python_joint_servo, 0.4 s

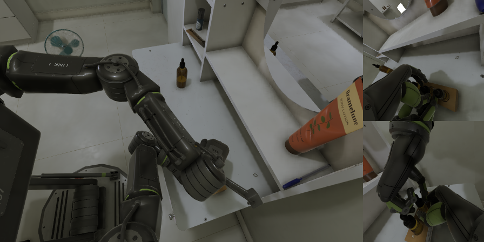R joints 89 -1 -121 89 -145 104 23, 568 -20 38, 87 14 -47, 16 -99 1, 5, tips 18 35 123, 15 65 124, 7 45 63, -10 43 56, -22 42 51. L joints 88 -6 -91 59 56 -104 112, 571 -23 70, -1 0 -100, -64 -77 0, 27, tips 15 -26 124, 24 -68 125, 6 -67 125, -10 -40 66, -21 -39 59. Torso joints 278. Base. Camera 428 -161 594, 13 50 -86, 98 -19 4
right.servo_j([1.545, -0.016, -2.104, 1.554, -2.530, 1.811, 0.406])
right.gripper.move(0.005)
right.move_thumb(0.018, 0.035, 0.123)
right.move_index(0.015, 0.065, 0.124)
right.move_middle(0.007, 0.045, 0.063)
right.move_ring(-0.010, 0.043, 0.056)
right.move_little(-0.022, 0.042, 0.051)
left.servo_j([1.543, -0.111, -1.594, 1.033, 0.970, -1.813, 1.961])
left.gripper.move(0.027)
left.move_thumb(0.015, -0.026, 0.124)
left.move_index(0.024, -0.068, 0.125)
left.move_middle(0.006, -0.067, 0.125)
left.move_ring(-0.010, -0.040, 0.066)
left.move_little(-0.021, -0.039, 0.059)
torso.move(0.278)
base.move(0.000, 0.000, 0.000)

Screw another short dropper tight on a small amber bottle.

right.servo_j([1.542, -0.014, -2.105, 1.557, -2.528, 1.809, 0.408])
right.gripper.move(0.000)
right.move_thumb(0.020, 0.076, 0.099)
right.move_index(0.025, 0.020, 0.098)
right.move_middle(0.007, 0.044, 0.063)
right.move_ring(-0.010, 0.044, 0.055)
right.move_little(-0.021, 0.041, 0.052)
left.servo_j([1.538, -0.120, -1.598, 1.029, 0.966, -1.822, 1.973])
left.gripper.move(0.022)
left.move_thumb(0.015, -0.025, 0.124)
left.move_index(0.024, -0.063, 0.125)
left.move_middle(0.006, -0.062, 0.125)
left.move_little(-0.022, -0.039, 0.059)
